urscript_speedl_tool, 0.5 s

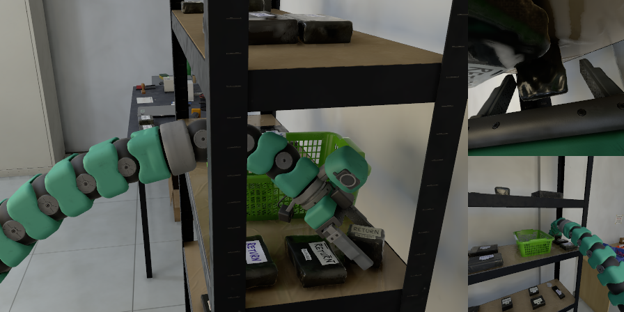R 236 447 680, 72 65 -26, 34 -1 94, 94. Camera 1549, 0 38 93, 100 0 0

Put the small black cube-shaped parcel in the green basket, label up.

speedl(in_tool([-0.001, -0.002, -0.001, 0.00, 0.00, 0.00]), a=5)
rq_move(149)
